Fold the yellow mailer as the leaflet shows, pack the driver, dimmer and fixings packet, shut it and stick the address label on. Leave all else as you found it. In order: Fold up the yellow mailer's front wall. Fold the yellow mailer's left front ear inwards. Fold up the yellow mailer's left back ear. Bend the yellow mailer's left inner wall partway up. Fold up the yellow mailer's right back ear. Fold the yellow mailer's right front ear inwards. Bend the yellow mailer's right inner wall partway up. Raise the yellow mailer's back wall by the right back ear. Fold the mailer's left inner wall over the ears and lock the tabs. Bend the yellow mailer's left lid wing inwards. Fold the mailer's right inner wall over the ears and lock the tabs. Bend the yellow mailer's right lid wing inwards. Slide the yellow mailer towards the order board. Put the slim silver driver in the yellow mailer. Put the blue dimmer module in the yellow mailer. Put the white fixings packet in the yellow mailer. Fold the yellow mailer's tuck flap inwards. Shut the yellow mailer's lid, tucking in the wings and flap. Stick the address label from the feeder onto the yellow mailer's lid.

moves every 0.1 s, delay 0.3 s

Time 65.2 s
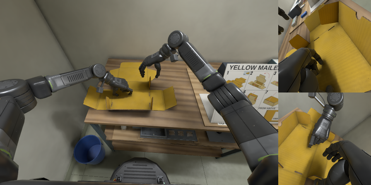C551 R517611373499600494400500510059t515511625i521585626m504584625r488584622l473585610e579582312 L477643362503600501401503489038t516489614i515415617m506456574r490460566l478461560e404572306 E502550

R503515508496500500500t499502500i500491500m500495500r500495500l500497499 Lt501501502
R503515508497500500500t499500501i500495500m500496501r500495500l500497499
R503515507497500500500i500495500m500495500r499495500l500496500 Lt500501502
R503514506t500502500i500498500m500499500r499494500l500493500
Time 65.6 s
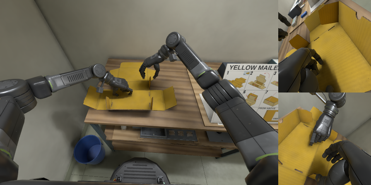C551 R517616375500599489400500507045t516519624i521580625m504579625r488579622l473582610e574580314 L477643362503600501401503489038t516489613i515415617m506456574r490460566l478461560e404572306 E502550

R502512504498500500500t501512498i500492499m500496499r500495500l500493500 Lt500501501
R501510503498500500500t500504500i500496500m500495500l500497500
R501509502498500500500t500503500i500495500r500496500l500496500 Lt499501501
R501510502t499501500i500496500m500495500r500495500l500495500
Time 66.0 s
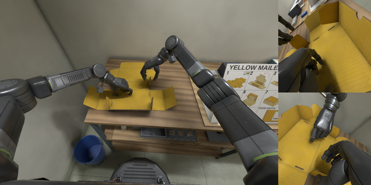C551 R518621377500599486400501507039t515521625i521575626m504575625r487572622l472575609e569578315 L477643362502600501401503489038t516489614i515416616m506456574r490460566l478461560e404572306 E502550

R502510502499500500500t500503500i500495500m500495500l500495500
R502510502498500500500t500505499i500498499m500499499r500496500l500495500 Li499498501
R502510502498500500500t501514496i500493498m500497499r500496500l500496500
R501510502498500500500t500502500i500496500m500496500
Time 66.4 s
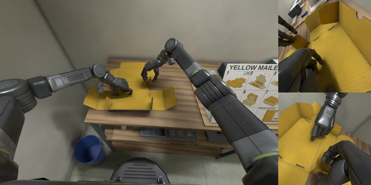C551 R518625378500599484400501507026t515527624i521568625m504569625r487567622l472570609e567578315 L477643362502600501401503489038t515489613i515416616m506456574r490460566l478461560e404572306 E502550

Rt500504499i500498500m500498500 Li500498502
Rt499493502i500503501
Rt500498501i500501500m499500500
R501501501t501509498i500494499m500497500 Lt499501502
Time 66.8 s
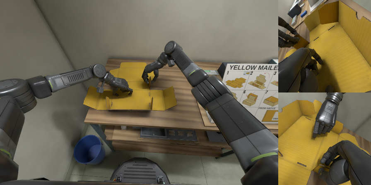C551 R519629378500598481400501506013t516536622i521562624m504565625r488563622l472565609e564577316 L477643362502600501401502489038t515489613i515415616m506456574r490460566l478461560e404572306 E502550

Rt500500501i500499501m500498501 Li500499503
Rt500506499i500498500m500499500
Rt499494502i500502501
hold
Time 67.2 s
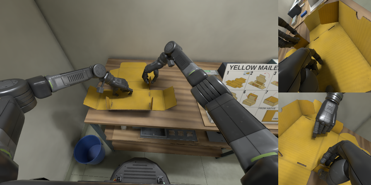C551 R519629378500598481400501506010t516537623i521560624m504563625r488563622l472565609e563577316 L477643362502600501401502488038t515489613i515415616m506456574r490460566l478461560e404572306 E502550

Rt500495501
hold
hold
Rt500506500i500495500m500496501r500495500l500495500
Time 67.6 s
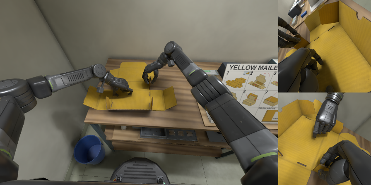C551 R519629378500598481400501506015t515532625i521562625m504563625r488563622l472565609e563577316 L477643362502600501401502488038t515489614i515416616m506456574r490460566l478461560e404572306 E502550

Lt498500501i500497502
Ri500494500m500495500r500495500l500495500
Rt500505500i500494500m500494500r500495500l500495500 Li501497502
Rt500505500i500494500m500494500r500495500l500495500
Rt500505500i500495500m500494500r500494500l501495500
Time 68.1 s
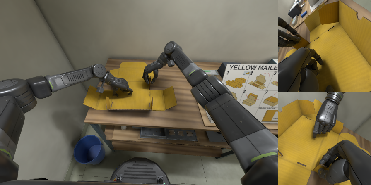C551 R519629378500598481400501506009t515535625i521558626m504560626r488559622l472561609e563577316 L477643362502600501401502488038t515489613i515416616m506456574r490460566l478461560e404572306 E502550

R500500500503500500500t500505498i500497499m500499499r500498499l501493500
R500500497509500500500t501514495i500494497m501498498r500497499
R501500494514501500500t502522491i499491496m501496497r501496498l501498500
R501499491516501500500t503524490i499490496m501495498r501497499l502497499
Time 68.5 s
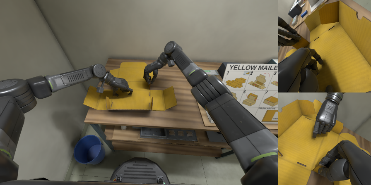C551 R519629378500598481400501506001t515538626i521552626m504554626r487554623l472555609e563577316 L477643362502600501401503488038t515489613i515415616m506456574r490460566l478461560e404572306 E502550

R500499489517500500500t503524490m500495498r501496498
R500499488518500500500 Li500498503
R500500487519500500500l503496498e533518477
R500501486519500501500 Lt497500502
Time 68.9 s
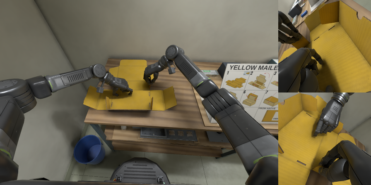C551 R519629376500600501400500507000t515539625i521551625m505553625r488554622l471554610e575587310 L477643362502600501401502488038t515489613i515415616m506456574r490460566l478461560e404572306 E502550

R499502486519500501500
R499503486519500500500
R498504486518501500500
R497506486517501501500r500497499l503498499
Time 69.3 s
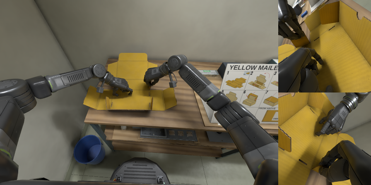C551 R519629372500597524400499506000t514539625i521551625m504553625r488554622l472553610e588594301 L477643362503600501401503488038t515489613i515416616m506456574r490460566l478461560e404572306 E502550

R495507486514500501500
R494509486 Li500497502
R492510487500500500500
R492512489492500500500t506523490l501498499
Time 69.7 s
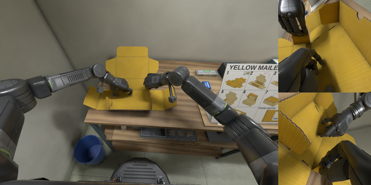C551 R519630367500586551400496506000t514539625i521551625m504553625r487554622l472554610e596601292 L477643362502600501401503488038t515489614i515416617m506456574r490460566l478461560e404572306 E502550

R493513492486500500500
R493514494484500500500t509523490l499498499
R494514496483500500500
R496514497483500501500t509522491i499486494l498500500
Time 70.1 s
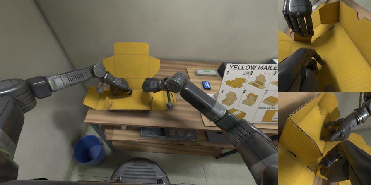C551 R516633363499587550400496505000t511539624i521552626m504553625r487553622l474554609e597604289 L477643362502600501401502488038t515489614i515416616m506456574r490460566l478461560e404572306 E502550

R497512499484500501500
R498509499489500500500t506520492r500498499
hold
Ll501500500
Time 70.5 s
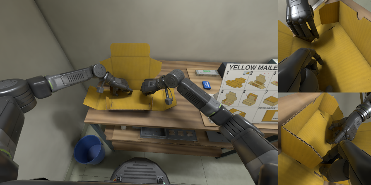C551 R515637361499595531400497506000t515541624i522555627m504553625r487551621l473552609e593602293 L477643362502600501401502488038t515489614i515416616m506456574r490460566l478461560e404572306 E502550

Li500496502
hold
R498505499
R498508499i498484493m500497499l501499500
R498511499
R499513499
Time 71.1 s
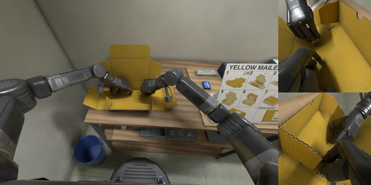C551 R514638360499597526400498507000t516541624i522555626m504552625r487550621l472553609e591602294 L477643362502600501401502488038t515489614i515416616m506456574r490460566l479461560e404572306 E502550

R499514499
R499515499 Li502496502l499500501
R499516500
R500517500t501521491i497486494m501497498
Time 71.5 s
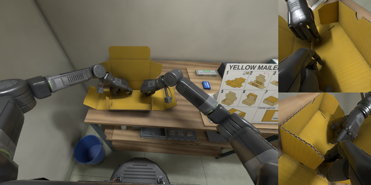C551 R514639361499596526400497507000t516541624i523554626m504552625r487550620l473552609e591602294 L477643362502600502401502488038t514489614i514416616m506456574r490460566l480461559e404572307 E502550

R500518500 Li502499502
R500519500 Lt500500501i502500502
R500519501
R501520501 Lt501500502i502501502l499500501
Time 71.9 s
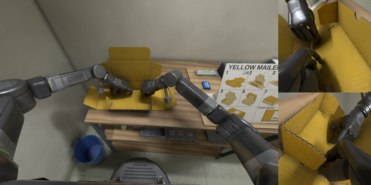C551 R514640361498596526400496507000t516540624i521553626m504551624r487550620l473552609e590603295 L477643362502600503401502488039t513489614i514413616m506456574r490460566l479461559e404572307 E502550

Li502502502
Lt501501502
Lt502501502i502503502
hold
